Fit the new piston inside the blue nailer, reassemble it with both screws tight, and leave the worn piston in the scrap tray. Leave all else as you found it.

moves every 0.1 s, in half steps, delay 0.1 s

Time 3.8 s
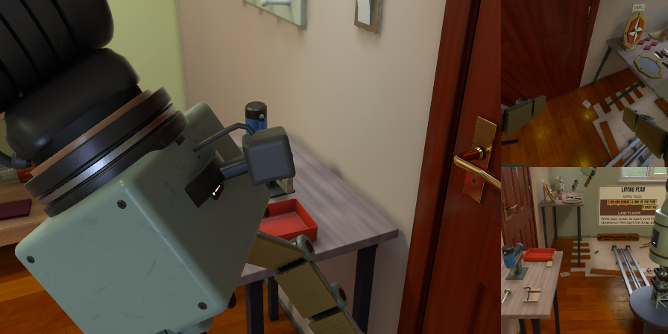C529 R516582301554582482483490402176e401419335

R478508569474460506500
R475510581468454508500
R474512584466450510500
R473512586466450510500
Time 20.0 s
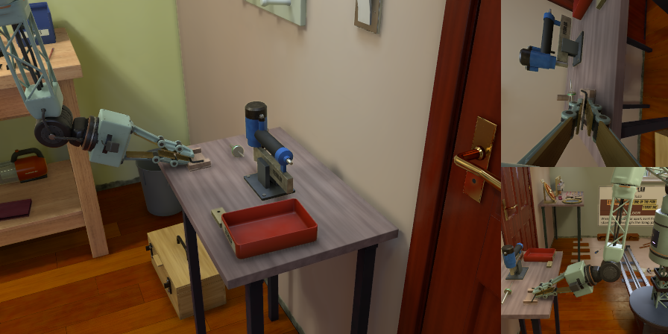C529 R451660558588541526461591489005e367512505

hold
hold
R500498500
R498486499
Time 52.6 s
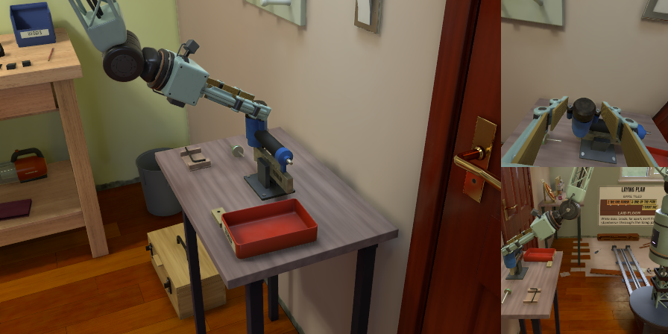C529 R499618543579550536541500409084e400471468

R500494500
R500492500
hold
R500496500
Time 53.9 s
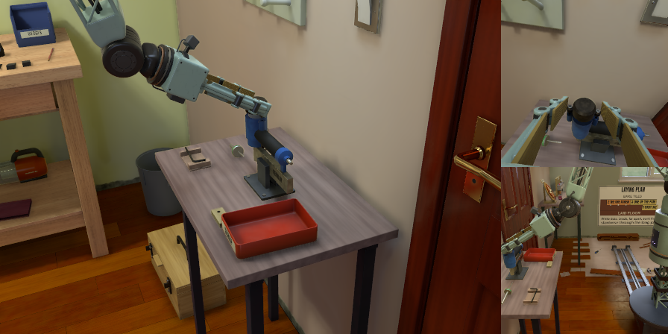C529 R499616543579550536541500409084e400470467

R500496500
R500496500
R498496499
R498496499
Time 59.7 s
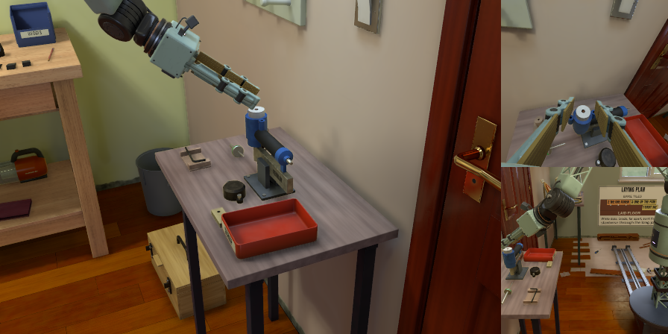C529 R496611544582558501501500400054e389473476

hold
hold
hold
R504508500
R508516501
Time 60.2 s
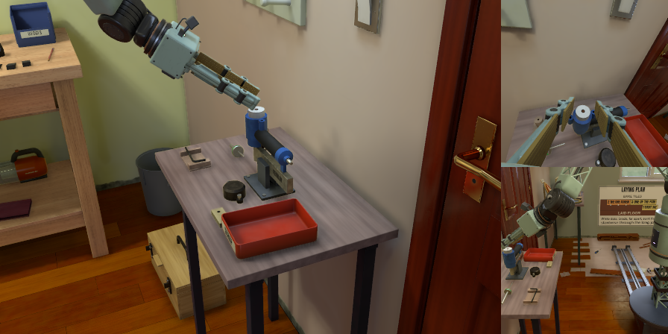C529 R496612544582558501501500400054e390474476

R513526501
R513528501
R509524499
R504514500
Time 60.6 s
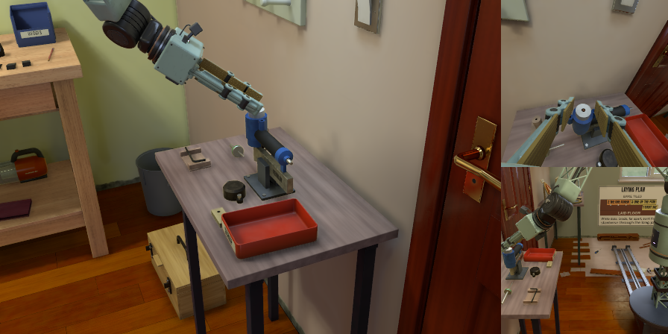C529 R499617544582558500501500400054e392478478

R500506500
hold
hold
R500500500500500500476
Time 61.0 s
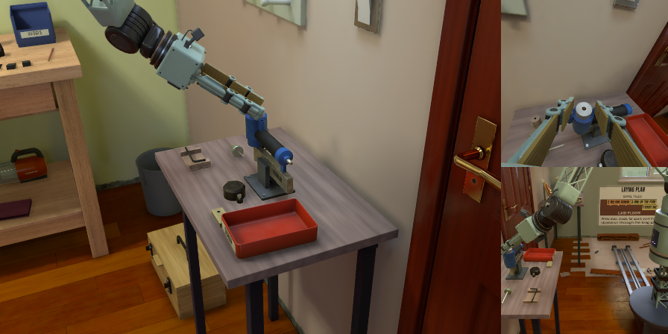C529 R499618544582558501501500400054e392479478

R500500500
hold
hold
hold
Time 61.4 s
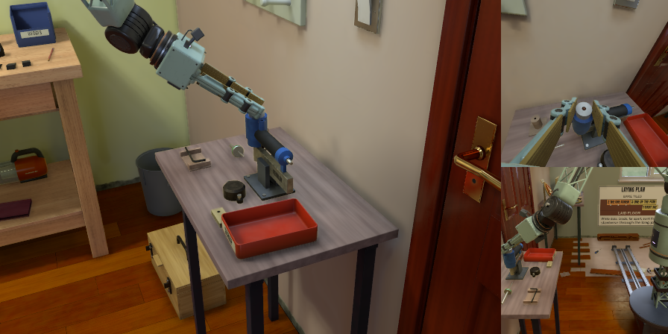C529 R499618544582558501501500400036e392479478

hold
hold
R500496500
R500490500
R500478500
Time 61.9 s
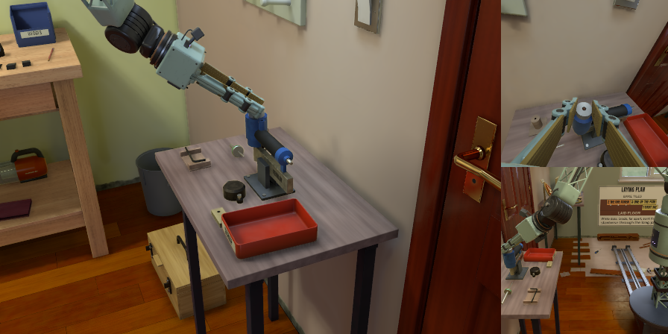C529 R499618544582557501501500400036e392478478

R500468500
R500466500
R500472500
hold
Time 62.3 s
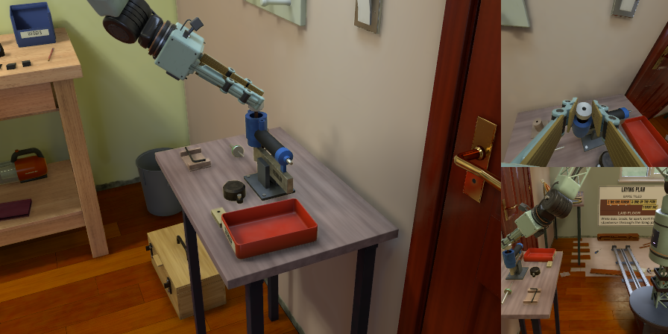C529 R499611544582558501501500400036e391474476

R500496500
hold
hold
hold
hold
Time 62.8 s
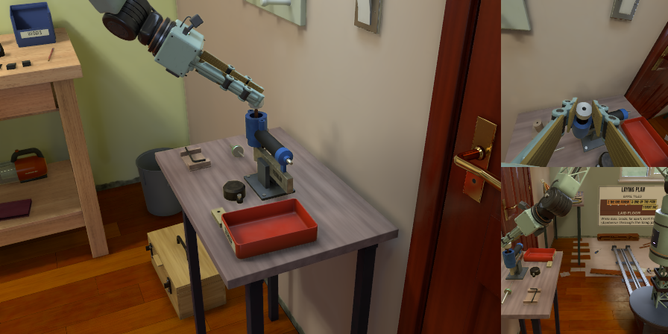C529 R499611544582558501501500400036e391474476

R484500496
R464502492
R439506485
R424516484
R428544485
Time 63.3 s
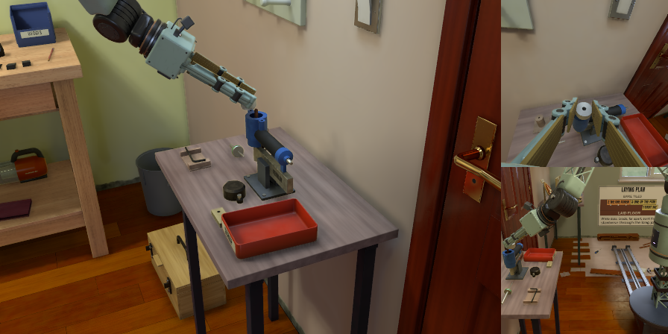C529 R490612542582557502502501400036e385470476

R446572490
R465600496
R475610498
R478616500501500503500
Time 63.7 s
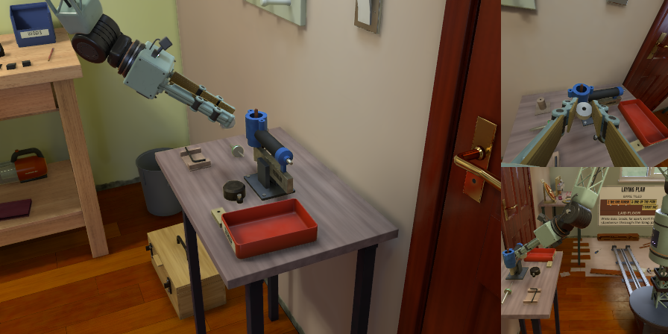C529 R480628540582557500500500400036e383481485

R481612499
R486598498
R490584498499498502500
R494562498
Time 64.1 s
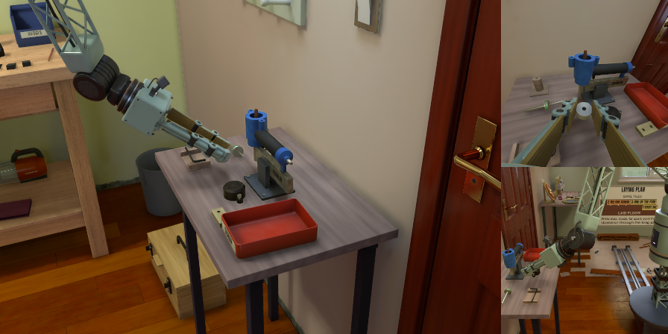C529 R476650540582557500500500400036e385497493

R498542499
R500522500
R500510500501500503518
hold
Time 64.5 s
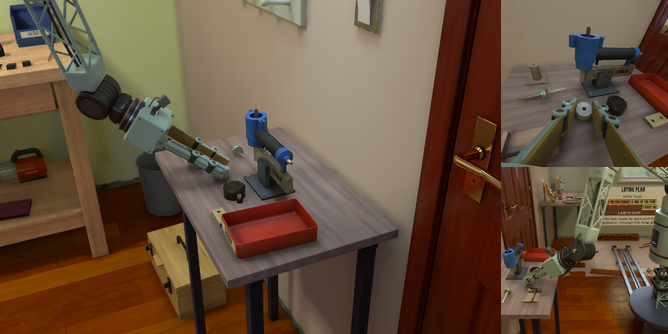C529 R476658540582558501501500400036e386502494

hold
hold
hold
hold
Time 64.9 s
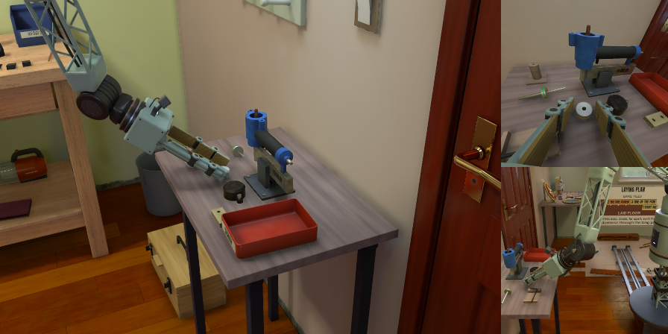C529 R476658540581558501501500400054e386502494

R498490499
R496474500
R496450498
R502430496
R512414492
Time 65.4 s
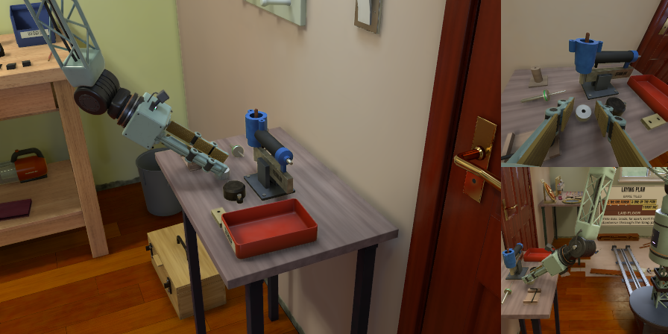C529 R475651540581558501501500400054e384494491

R524404490500500500472
R531400489
R534402490
R541410500
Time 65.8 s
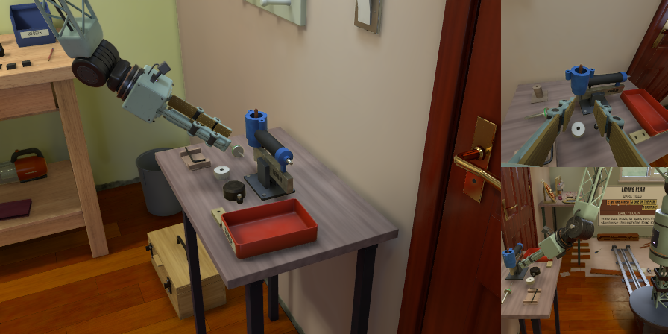C529 R480631537581558502502501400036e385478482

R547424511499502497500
R551440523
R548456531
R539470527
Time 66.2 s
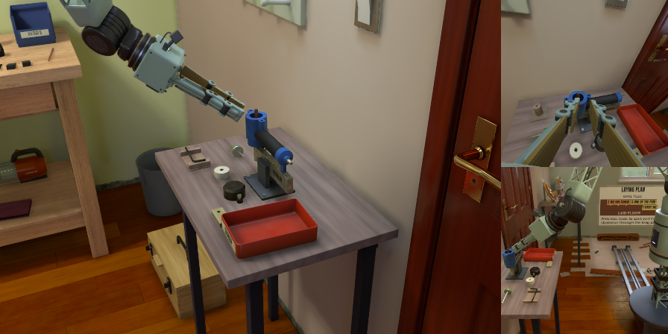C529 R490616540581558500501500400026e387473477

R525482519
R511490509
hold
hold
